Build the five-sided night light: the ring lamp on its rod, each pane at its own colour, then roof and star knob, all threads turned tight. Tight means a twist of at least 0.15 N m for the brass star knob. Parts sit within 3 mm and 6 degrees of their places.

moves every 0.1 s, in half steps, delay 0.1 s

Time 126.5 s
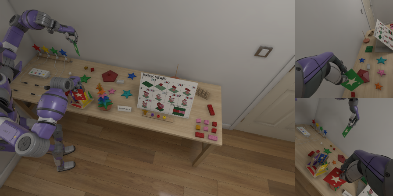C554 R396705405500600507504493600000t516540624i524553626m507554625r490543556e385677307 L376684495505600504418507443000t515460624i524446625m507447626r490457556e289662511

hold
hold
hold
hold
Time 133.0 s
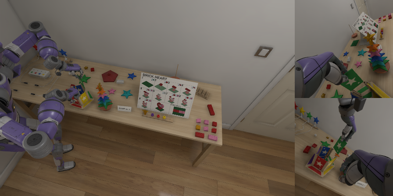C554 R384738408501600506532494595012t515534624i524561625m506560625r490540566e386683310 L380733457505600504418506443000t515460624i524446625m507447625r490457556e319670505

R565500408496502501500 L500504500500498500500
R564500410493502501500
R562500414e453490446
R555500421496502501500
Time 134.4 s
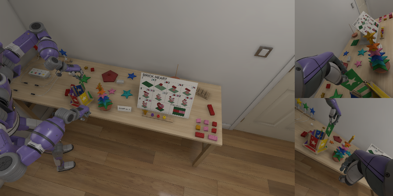C554 R406738376500600500534500594012t515534624i524561625m506560625r490540566e367682286 L380734457505600504419507442000t515460624i524446625m507447625r490457556e319671504

L498504501500516497500
L498508501
L498510501
L500512500
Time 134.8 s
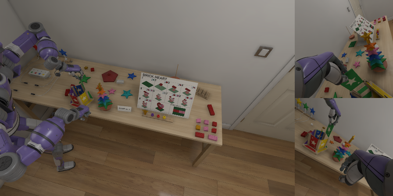C554 R406738376500600500534500594012t515534624i524561625m506560625r490540566e367682286 L380736457507600504415508448000t515460624i524446625m507447625r490457556e317672506

L500512500
L500512500
L501512502
L500512500
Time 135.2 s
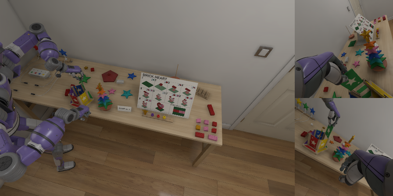C554 R406738376500600500534500594012t515534624i524561625m506560625r490540566e367682286 L380738457507600504415508448000t515460624i524446625m507447625r490457556e317674506

L500512500
L500508500
L500504500
hold
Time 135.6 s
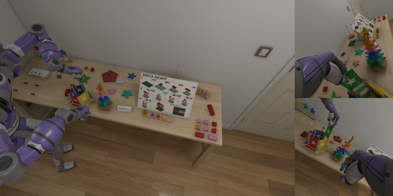C554 R406738376500600500534500594012t515534624i524561625m506560625r490540566e367682286 L380740457507600503415508448000t515460624i524446625m507447625r490457556e318675506

hold
L500504500
L500524500
L500548500e509520498
L500566500e513532495
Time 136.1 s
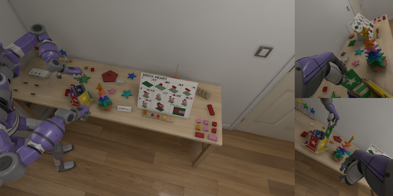C554 R406738376500600500534500594012t515534624i524561625m506560625r490540566e367682286 L380743457507600504415508448000t515460624i524446625m507447625r490457556e319678506

L500574500e513536495
R500502500498500501500 L500572500e510540497
L500562500e509536495
L500550500e508526497
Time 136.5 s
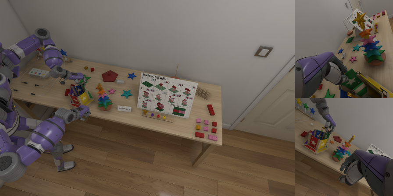C554 R406738376500600500534500594012t515534624i524561625m506560625r490540566e368681286 L380756457507600504415508448000t515460624i524446625m507447625r490457556e321683505

L500534500
L500518500
L500506500
hold
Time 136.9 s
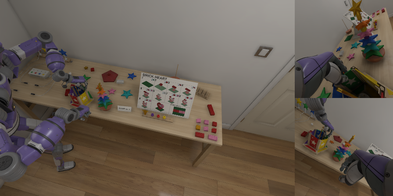C554 R406738376500600500534500594012t515534624i524561625m506560625r490540566e368681286 L380764457507600504415508448000t515460624i524446625m507447625r490457556e322688504

hold
Lt500494498i500502500m499503499
Lt499500500i500501500m500501500
Lt500501500i500499500m500499500
Lt500501500i500498500m500498500
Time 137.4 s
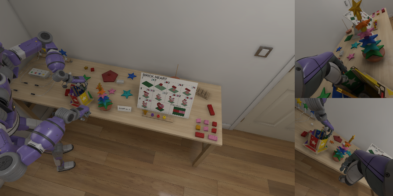C554 R406738376500600500534500594012t515534624i524561625m506560625r490540566e368681286 L380764457507600504415508448000t515461624i524446626m507447626r490457556e322688504

Lt500502500i500497500m500497500
Lt500503500i500497500m500497500
Lt500504500i500496500m500494500r500502504
Lr500501505
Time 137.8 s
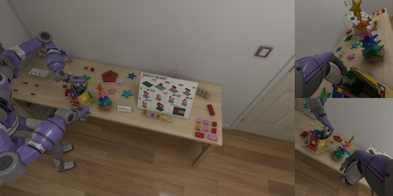C554 R406738376500600500534500594012t515534624i524561625m506560625r490540566e368681286 L380764457507600504415508448006t515464625i524442625m507444626r490457556e322688504

Lm499497500r500501505
Lr500501505
Lr500501505
L500498500r500501504
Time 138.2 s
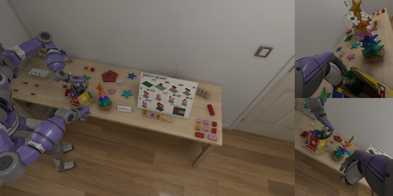C554 R406738376500600500534500594012t515534624i524561625m506560625r490540566e368681286 L380764457507600504415508448011t515466625i524440625m506440626r490459563e322688504

L501480502
L502448503
L512438521
L527454555498500501500e462460520
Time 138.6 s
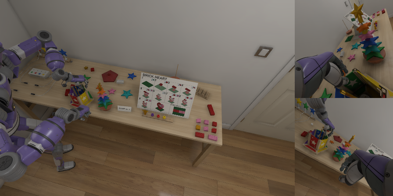C554 R406738376500600500534500594012t515534624i524561625m506560625r490540566e368681286 L380757458507600503415508448011t515466625i524440625m506440626r490460566e320684505

L541488582
L549518591500500503500
L548536594498500504500
L548538594
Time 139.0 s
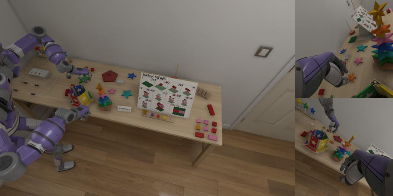C554 R406738376500600500534500594012t515534624i524561625m506560625r490540566e368681286 L388755472505600503415506448011t515466625i524440625m506439626r490460566e314681508

L549540596498498501500e500510500
L548540594500498503500e513506495
L550540593500500503500e521510491
L550540593500500503500e526516487
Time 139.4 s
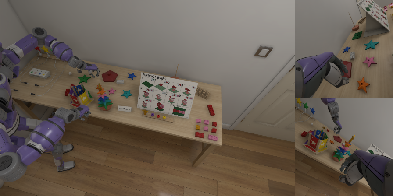C554 R406738376500600500534500594012t515534624i524561625m506560625r490540566e368681286 L398764492503600501415503447011t515466625i524440625m506439626r490460566e314683508

L549538591e535520483
L545536587498498501500e541522478
L538532574e538524478
L530522555e532522480
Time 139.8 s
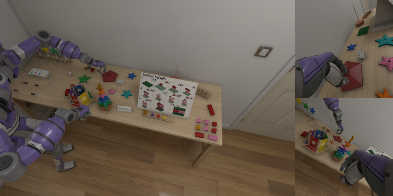C554 R406738376500600500534500594012t515534624i524561625m506560625r490540566e368681286 L409772513500600500415500447011t515466625i524440625m506439626r490460566e323688503

L519516534
L510508515
L504504505501500502500
hold
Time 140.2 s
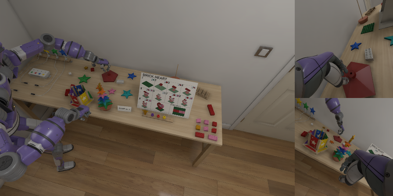C554 R406738376500600500534500594012t515534624i524561625m506560625r490540566e368681286 L412775520501600500415500447011t515466625i524440625m506439626r490460566e326691501

L500502500500500500500
hold
hold
L503502498t500505500i500495500m500495500
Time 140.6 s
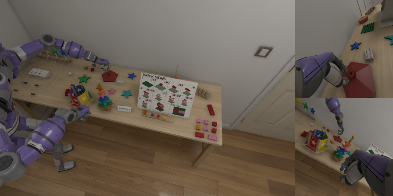C554 R406738376500600500534500594012t515534624i524561625m506560625r490540566e368681286 L413775520500600500415500447011t515466625i524440625m506440626r490460566e326691501

L506504498t500511500i500489500m500490500
L508506497t500516500i500485500m500485500
L506506498t500512500
L506506498
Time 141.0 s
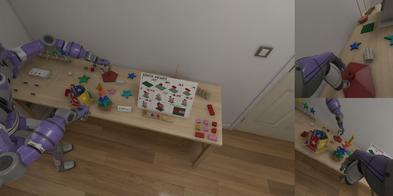C554 R406738376500600500534500594012t515534624i524561625m506560625r490540566e368681286 L414777519500600500415500447039t515480625i524426625m506426626r490460566e328692500

L509506498
L509506498
L506506498
L506506498
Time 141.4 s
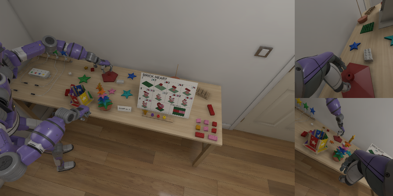C554 R406738376500600500534500594012t515534624i524561625m506560625r490540566e368681286 L415778519500600500415500447044t515483625i524424625m506424626r490460566e329693499

L506508498
L508518497
L508528497
L506530498
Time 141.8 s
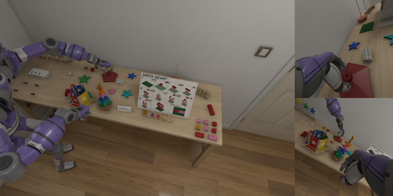C554 R406738376500600500534500594012t515534624i524561625m506560625r490540566e368681286 L417781518500600500415500447044t515483625i524424625m506424626r490460566e330695497

L503522500
L500514500
hold
hold
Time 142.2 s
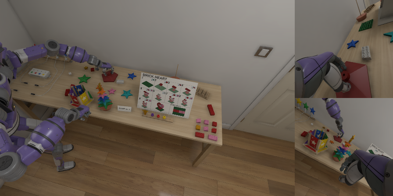C554 R406738376500600500534500594012t515534624i524561625m506560625r490540566e368681286 L417785518500600500415500447044t515483625i524424625m506424626r490460566e332698495

hold
Lt500493500i500506500m500506500
Lt500488500i500511500m500512500
Lt500487500i500512500m500513500
Lt500491500i500509500
Lt501495498i499502499m500502498
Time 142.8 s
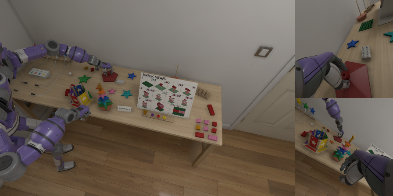C554 R406738376500600500534500594012t515534624i524561625m506560625r490540566e368681286 L417785518500600500415500447024t515473625i524434626m506434626r490460566e332698495

Lt501488496i499504498m500504497r500500497
Lt502481493i498508497m499507496
Lt501488496i499506498m500505498r500500497
L499482498t501488497i499507498m500506498r500500497
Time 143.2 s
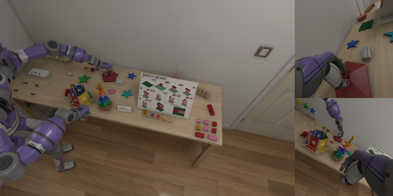C554 R406738376500600500534500594012t515534624i524561625m506560625r490540566e368681286 L417785518500600500415500447020t515470624i524435625m506435625r490460563e332698495

L496452495500502500500
L490424485500510500500r500500497e472440532
L479414470498520501500e458432538
L471410457498530501500t501487496r500499497e447434539
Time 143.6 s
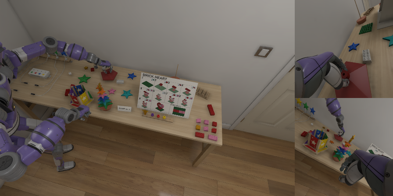C554 R406738376500600500534500594012t515534624i524561625m506560625r490540566e368681286 L416776517501600500414501449020t515471624i524435625m506435625r490460560e329692499

L463412450498534501500t501485496i498508498m499507498e437442536
L461416444500536500500t502483495i498509498m499508497r500499498e438450531
L461420444500538500500t502482495m500509497r500499498e443456524
L463424443498538501500i499511497m500509497e446462519
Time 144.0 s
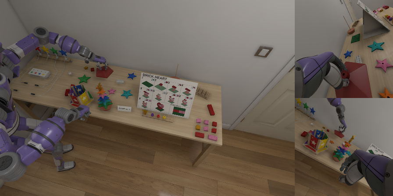C554 R406738376500600500534500594012t515534624i524561625m506560625r490540566e368681286 L408756505501600501404501473020t515470624i523435625m506436625r490458557e314677508

L461432444498538501500r500499499e451470515
L461444444498538501500e459478512
L461452444498538501500
L463460446498538501500
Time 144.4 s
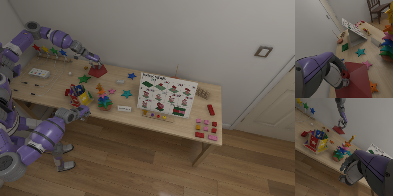C554 R406738376500600500534500594012t515534624i524561625m506560625r490540566e368681286 L400742494501600500400501500019t515470624i524436625m506436625r490457556e305672511

L464462444498538501500
L463464443498538501500
L461464444500538500500
L461468444500538500500
